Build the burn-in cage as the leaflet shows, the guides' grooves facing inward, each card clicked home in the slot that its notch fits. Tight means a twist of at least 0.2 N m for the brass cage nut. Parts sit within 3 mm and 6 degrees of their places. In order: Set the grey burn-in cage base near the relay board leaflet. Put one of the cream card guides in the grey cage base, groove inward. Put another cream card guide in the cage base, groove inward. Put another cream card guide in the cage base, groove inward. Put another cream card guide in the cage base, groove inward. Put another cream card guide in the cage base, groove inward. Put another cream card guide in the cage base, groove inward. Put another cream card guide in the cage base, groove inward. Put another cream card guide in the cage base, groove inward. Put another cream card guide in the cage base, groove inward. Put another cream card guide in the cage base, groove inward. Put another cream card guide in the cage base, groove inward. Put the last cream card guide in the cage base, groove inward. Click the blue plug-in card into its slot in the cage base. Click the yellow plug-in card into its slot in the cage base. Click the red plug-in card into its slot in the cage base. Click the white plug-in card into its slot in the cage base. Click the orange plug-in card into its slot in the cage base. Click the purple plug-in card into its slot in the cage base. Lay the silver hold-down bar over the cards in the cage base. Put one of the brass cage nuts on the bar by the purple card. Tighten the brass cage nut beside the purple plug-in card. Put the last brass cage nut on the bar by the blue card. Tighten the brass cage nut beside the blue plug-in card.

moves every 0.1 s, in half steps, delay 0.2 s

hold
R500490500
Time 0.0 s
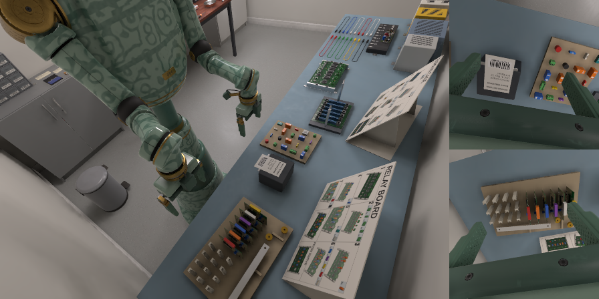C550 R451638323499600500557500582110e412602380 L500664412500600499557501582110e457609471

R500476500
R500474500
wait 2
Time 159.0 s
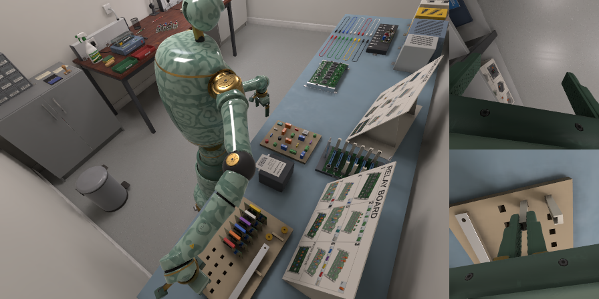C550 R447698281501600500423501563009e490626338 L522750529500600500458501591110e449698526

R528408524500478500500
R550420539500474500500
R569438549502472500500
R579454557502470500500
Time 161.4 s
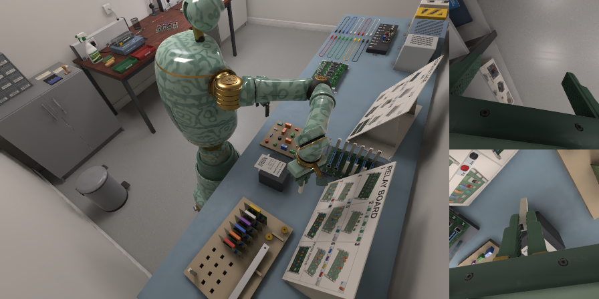C550 R544676352499600500412499452009e561632424 L522750529500600500458501591110e449699526

R585516564502470500500
R585518564500472500500
R585522562500472500500
R585526562501472498500
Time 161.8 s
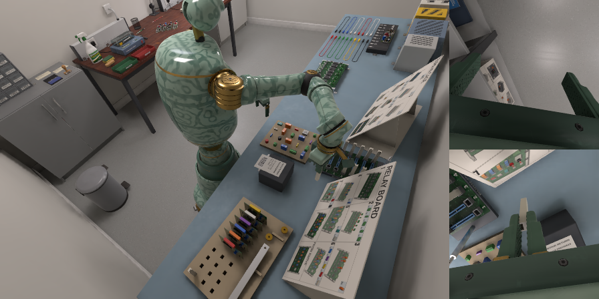C550 R562680366499600500425499434009e557638439 L522750529500600500458501591110e449698526

R577530558501474498500
R567532548500476498500
R547532534500482498500
R527530518500490498500
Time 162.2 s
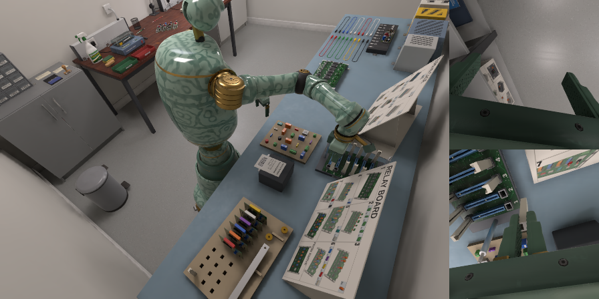C550 R581687380499600500441499419009e553643446 L522750529500600500458501591110e449698526

R512522507
R504510501500498500500
R500500500
hold
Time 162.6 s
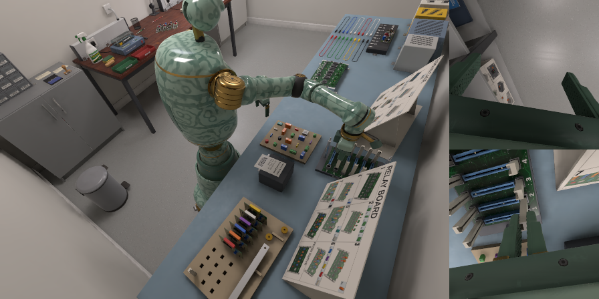C550 R585692382499600500445499416009e551647446 L522750529500600500458501591110e449698526

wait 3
R498502499
R497506497501500498500
R498508499
R498508499
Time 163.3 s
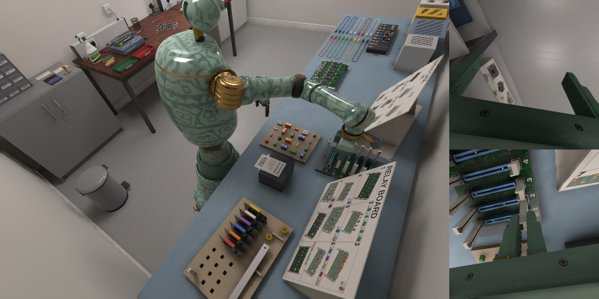C550 R585692382500600500445500416009e551647446 L522750529500600500458501591110e449698526

R498510500
R498510500
R498510500
R500510500
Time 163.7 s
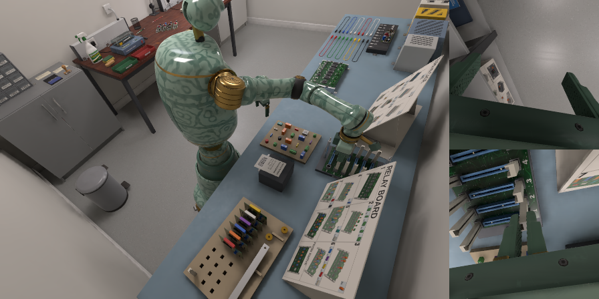C550 R584694382500600500445500416009e551649446 L522750529500600500458501591110e449698526

R500512500500502500500
R500510500
R500510500
R500508500
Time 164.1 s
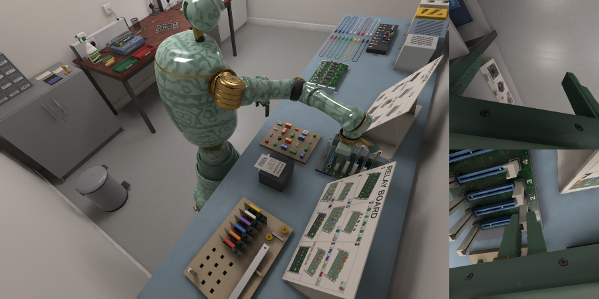C550 R584697382500600500445500417009e550651445 L522750529500600500458501591110e449698526

hold
R498502499
hold
hold
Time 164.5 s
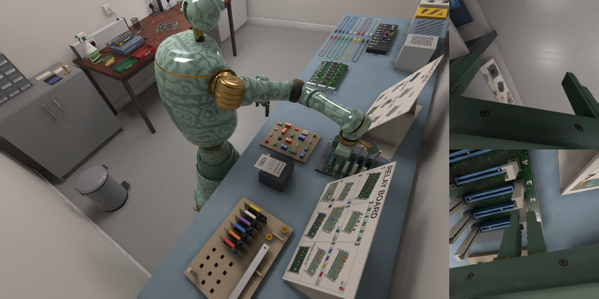C550 R584698382500600500445500417009e550652445 L522750529500600500458501591110e449698526

R500500500500500500513
hold
hold
hold
